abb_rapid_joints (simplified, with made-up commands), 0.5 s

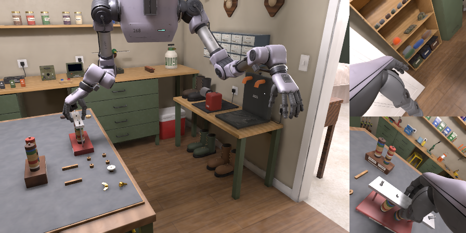R joints -30 1 127 -35 -87 75, 243 -373 153, 0 0 -100, 25 -97 0, 32, tips 15 21 125, 22 69 126, 5 69 125, -12 43 56, -28 40 51. L joints 24 25 91 25 -78 0, 592 425 254, 0 0 -100, -100 0 0, 96, tips 15 12 123, 26 -105 124, 5 -106 125, -16 -106 122, -40 -102 103. Torso joints 754. Base. Camera 1413 -163 584, -91 20 -36, 21 98 0
T_ROB_R: MoveAbsJ [-29.9,0.8,127.1,-34.9,-87.2,74.5], v10, fine, tool0;
T_ROB_R: g_MoveTo 32.5;
T_ROB_R: Set_thumb [15.4,21.5,124.6];
T_ROB_R: Set_index [22.4,68.9,125.9];
T_ROB_R: Set_middle [5.0,69.0,125.4];
T_ROB_R: Set_ring [-11.8,42.9,56.0];
T_ROB_R: Set_little [-27.7,40.0,51.2];
T_ROB_L: MoveAbsJ [24.1,24.7,90.9,24.6,-77.8,0.4], v10, fine, tool0;
T_ROB_L: g_MoveTo 96.0;
T_ROB_L: Set_thumb [15.0,12.0,123.1];
T_ROB_L: Set_index [25.9,-105.4,124.4];
T_ROB_L: Set_middle [5.0,-106.2,125.3];
T_ROB_L: Set_ring [-16.1,-106.3,121.7];
T_ROB_L: Set_little [-39.7,-102.0,103.2];
Set_torso [754.1];
Set_base [0.0,0.0,0.0];

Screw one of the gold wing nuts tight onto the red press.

T_ROB_R: g_MoveTo 45.4;
T_ROB_R: Set_thumb [15.3,16.5,124.6];
T_ROB_R: Set_index [23.5,77.5,125.9];
T_ROB_R: Set_middle [5.0,75.5,125.4];
T_ROB_R: Set_ring [-11.8,41.9,61.0];
T_ROB_R: Set_little [-27.7,39.0,55.2];
Set_base [-0.1,0.0,0.0];
